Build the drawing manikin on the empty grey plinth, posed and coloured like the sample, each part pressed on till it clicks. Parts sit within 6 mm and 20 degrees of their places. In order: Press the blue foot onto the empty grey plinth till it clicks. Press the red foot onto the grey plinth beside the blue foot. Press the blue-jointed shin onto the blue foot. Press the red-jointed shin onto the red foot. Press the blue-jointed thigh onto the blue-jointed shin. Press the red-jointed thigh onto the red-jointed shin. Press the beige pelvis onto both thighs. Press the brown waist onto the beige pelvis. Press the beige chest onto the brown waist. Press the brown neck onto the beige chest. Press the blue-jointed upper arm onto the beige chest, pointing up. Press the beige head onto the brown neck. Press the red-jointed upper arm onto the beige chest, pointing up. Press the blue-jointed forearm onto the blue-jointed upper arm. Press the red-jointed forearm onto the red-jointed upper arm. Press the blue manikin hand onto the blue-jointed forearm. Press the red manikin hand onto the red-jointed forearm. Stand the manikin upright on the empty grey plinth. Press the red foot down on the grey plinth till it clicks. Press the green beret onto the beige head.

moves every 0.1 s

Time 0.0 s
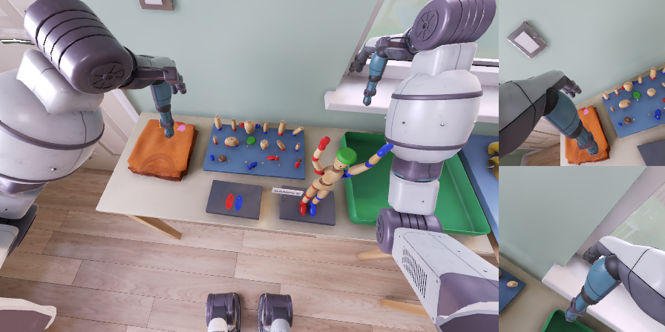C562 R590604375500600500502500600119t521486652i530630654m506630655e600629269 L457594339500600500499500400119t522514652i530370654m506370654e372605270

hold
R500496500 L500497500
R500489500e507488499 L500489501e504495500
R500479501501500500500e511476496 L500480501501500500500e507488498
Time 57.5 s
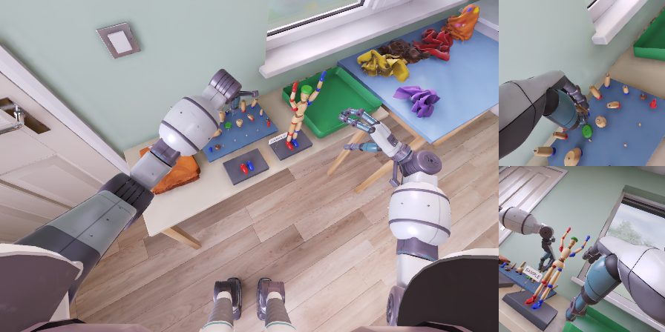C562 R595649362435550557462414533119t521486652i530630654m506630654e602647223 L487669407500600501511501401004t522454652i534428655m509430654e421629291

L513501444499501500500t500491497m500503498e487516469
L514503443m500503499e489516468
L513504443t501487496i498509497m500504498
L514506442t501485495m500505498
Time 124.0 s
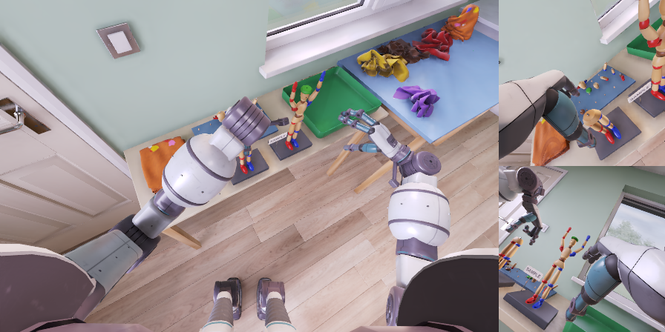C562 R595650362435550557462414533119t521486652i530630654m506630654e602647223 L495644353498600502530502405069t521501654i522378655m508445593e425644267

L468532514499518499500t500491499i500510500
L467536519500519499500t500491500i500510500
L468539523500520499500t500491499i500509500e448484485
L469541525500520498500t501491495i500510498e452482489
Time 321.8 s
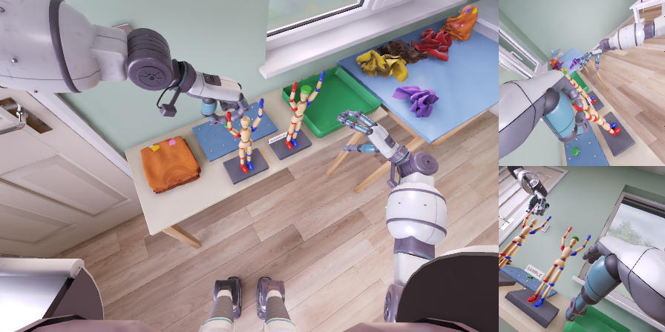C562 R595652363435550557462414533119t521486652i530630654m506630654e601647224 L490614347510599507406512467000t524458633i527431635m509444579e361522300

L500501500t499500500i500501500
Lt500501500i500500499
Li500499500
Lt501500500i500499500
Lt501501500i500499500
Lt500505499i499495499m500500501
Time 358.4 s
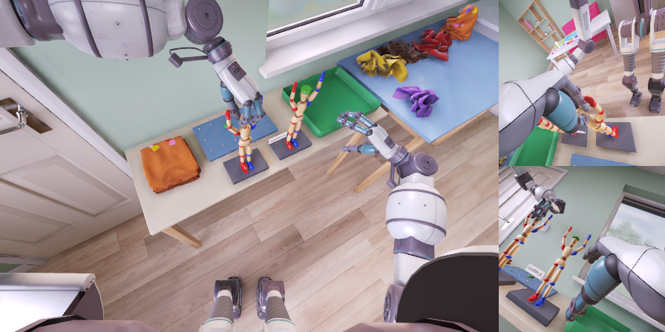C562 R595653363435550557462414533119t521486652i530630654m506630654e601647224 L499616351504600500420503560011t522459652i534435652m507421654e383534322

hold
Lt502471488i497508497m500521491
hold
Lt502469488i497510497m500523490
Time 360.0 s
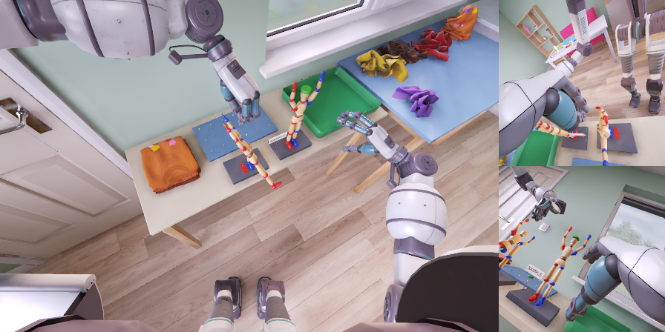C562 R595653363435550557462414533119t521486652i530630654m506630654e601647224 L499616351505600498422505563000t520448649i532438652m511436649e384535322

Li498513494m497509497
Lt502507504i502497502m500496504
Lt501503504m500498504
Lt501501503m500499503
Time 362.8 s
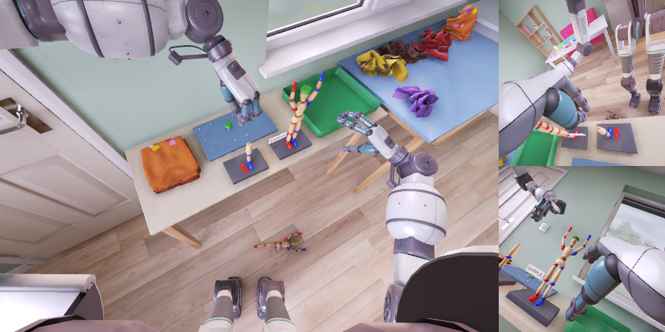C562 R595653363435550557462414533119t521486652i530630654m506630654e601648224 L499616351505600498422505563000t520449651i534436654m508434655e383536322

Lt501499501m501501500
Li500501500
Lm500501499
Lm500501499
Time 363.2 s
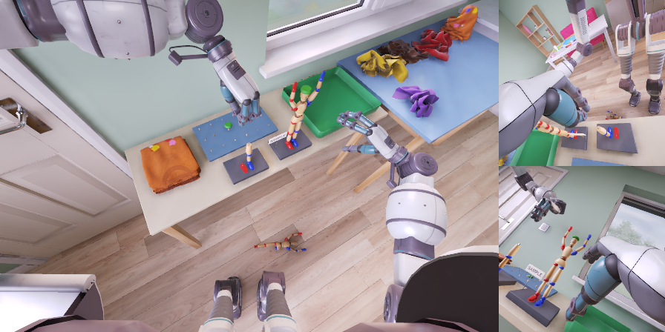C562 R595653363435550557462414533119t521486652i530630654m506630654e601648224 L499616351505600498422505563000t521449652i534436655m508434654e383536322

Lt501499500
Lt501498500i499502499
hold
B496499500
B487498500
B475495500
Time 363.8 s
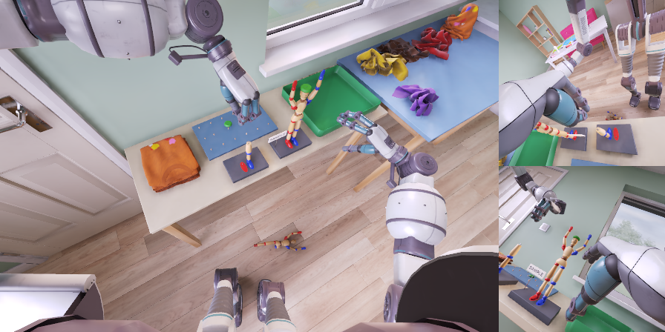C562 R595654362435551557462414534119t521486652i530630654m506630654e601647223 L499616351505600498422506563000t521448653i534436654m509434654e384535321

B463493499
B452491499
B443490499
B437488500
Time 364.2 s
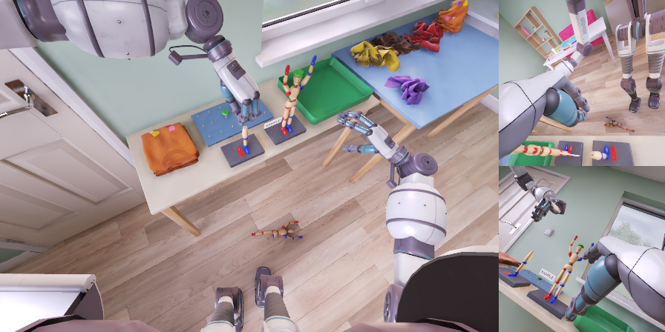C562 R595653363435550557462414533119t521486652i530630654m506630654e600647227 L499616351505600498422505563000t521448653i534436654m509434654e383536325

B433487499
B432487499
B432487499
B435488499
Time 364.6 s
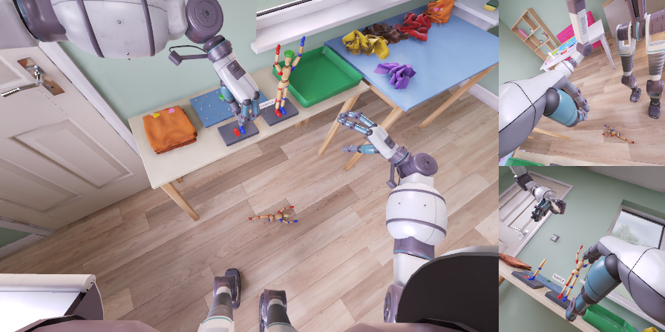C562 R595653363435550557462414533119t521486652i530630654m506630654e600648228 L499616351505600498422505563000t521448653i534436654m509434654e383536326

B441489499
B449491499
B458492500
B468494500
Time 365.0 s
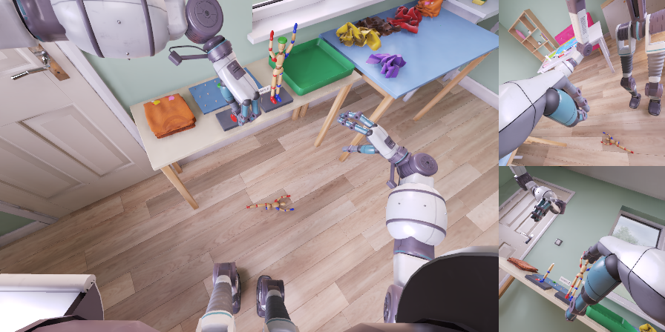C562 R595653363435550557462413533119t521486652i530630654m506630654e601648227 L499616351505600499422505563000t521448653i534436654m509434654e383536325

B480496500
hold
hold
hold
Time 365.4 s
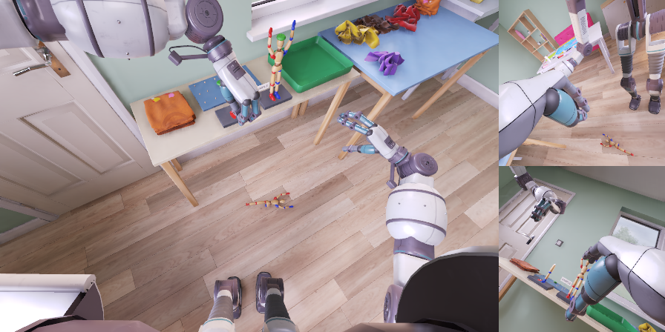C562 R595653363435550557462414533119t521486652i530630654m506630654e601648224 L499616351505600498422505563000t521448653i534436654m509434654e383535322

hold
hold
hold
hold
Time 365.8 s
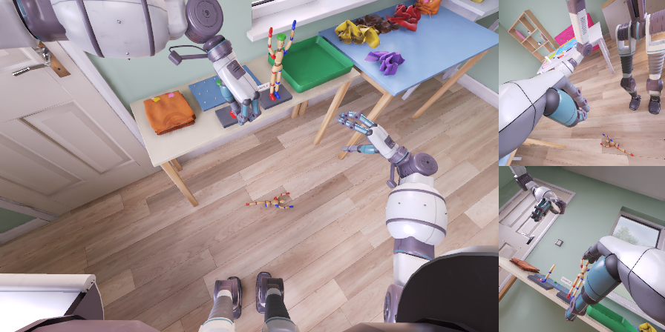C562 R595653363435550557462413533119t521486652i530630654m506630654e601648225 L499616351505600498422505563000t521448653i534436654m509434654e383536323

hold
hold
hold
hold
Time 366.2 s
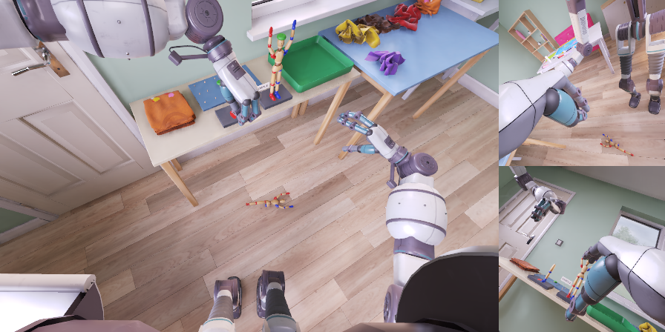C562 R595653363435550557462414533119t521486652i530630654m506630654e601647224 L499616351505600498422505563000t521448653i534436654m509434654e384535322

hold
L501500499
L502501499
L503502498499500499500
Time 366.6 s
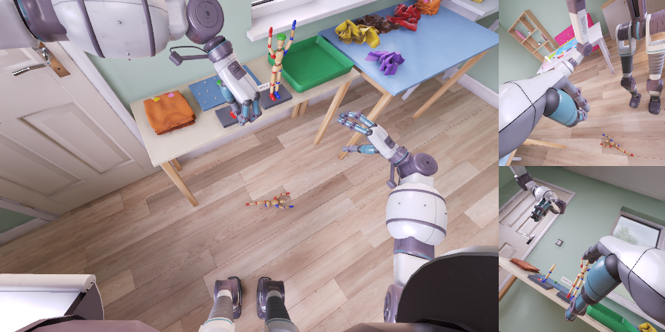C562 R595653363435550557462414533119t521486652i530630654m506630654e601647224 L499616351505600498422505563000t521448653i534436654m509434654e384536322

L505502497499500498500
L506502496499500497500
L508501495499500497500e500510500
L509502494499500497500e500513500
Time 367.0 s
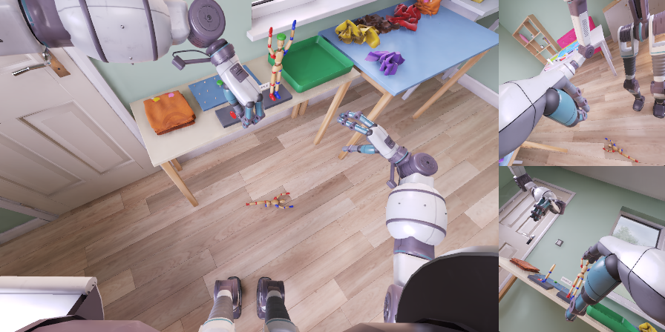C562 R595653363435550557462414533119t521486652i530630654m506630654e601647224 L502617349509600496423509563000t521448653i534436654m509434654e384538322

L510503493499500497500e501514500
L511503492498500496500e501514500
L513502492498501495500e501515499
L514504490498501494500e501518499
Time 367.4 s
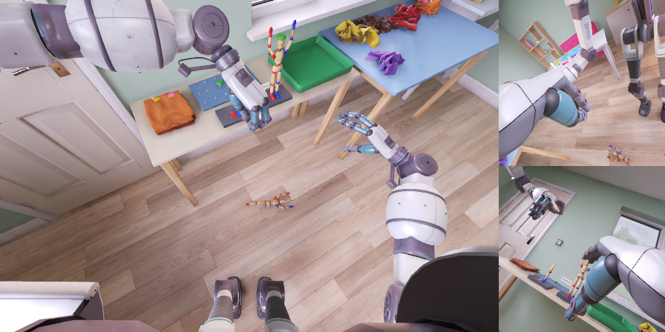C562 R595653363435550557462414533119t521486652i530630654m506630654e601648224 L507618345514599494424515563000t521448653i534436654m509434654e384544322

L515503490498500494500e501519499
L515503489497499494500e501521498
L516502489497499494500e501522498
L516501489497500493500e501523497
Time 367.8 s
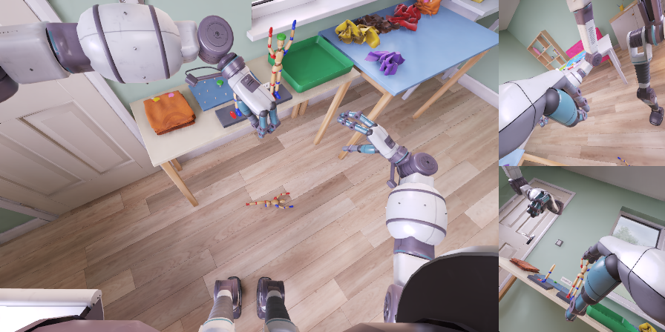C562 R595653363435550557462414533119t521486652i530630654m506630654e601647224 L514618341523597490425524562000t521448653i534436654m509434654e385552322

L517502488497500493500e501526496
L517501487497499492500e501526495
L517500487497498492500e501526493
L517501487496498491500e501529492
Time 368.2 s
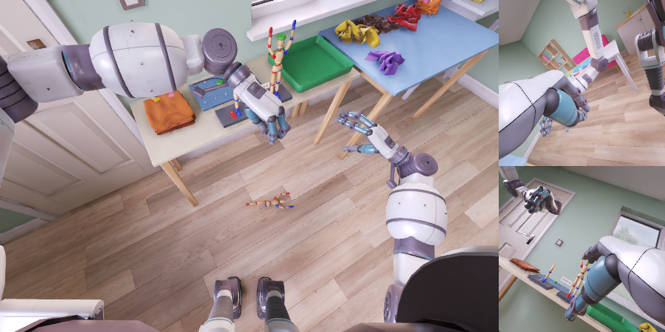C562 R595653363435550557462414533119t521486652i530630654m506630654e601648224 L521619336533594486427534559000t521448653i534436654m509434654e385562320

L517499487496498491500e502530492
L517499487496498491500e502531491
L517498488496498490500e502532489
L516497489495497490500e501532487
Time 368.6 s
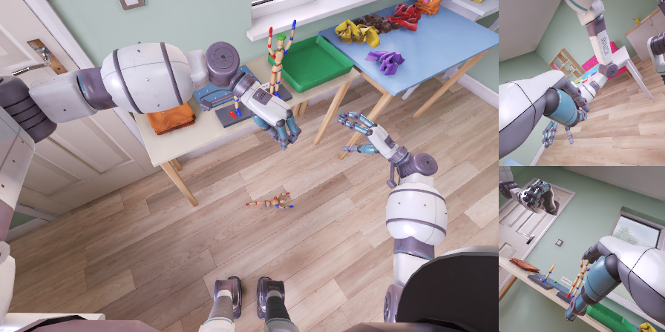C562 R595653363435550557462414533119t521486652i530630654m506630654e601647224 L528618331543589483430545556000t521448653i534436654m509434654e386574316

L514496489495496490500e501533486
L513496489495496490500e501533484
L512495490495496490500e501533483
L511494491495495490500e501533481
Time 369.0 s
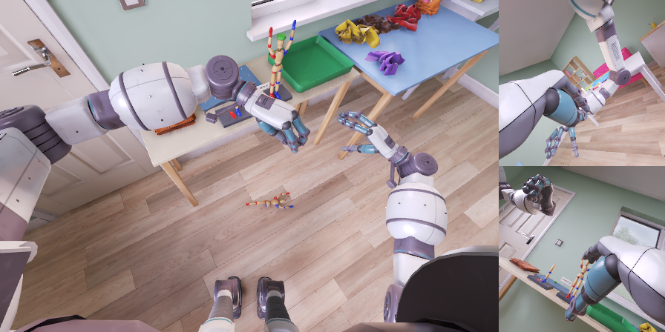C562 R595653363435550557462414533119t521486652i530630654m506630654e601647224 L534615326555581479434558549000t521448653i534436654m509434654e387587311

L510496492495495490500e501535479
L508495494495494490500e501534477
L506494495495494490500e501533475
L504494496495493490500e501533473
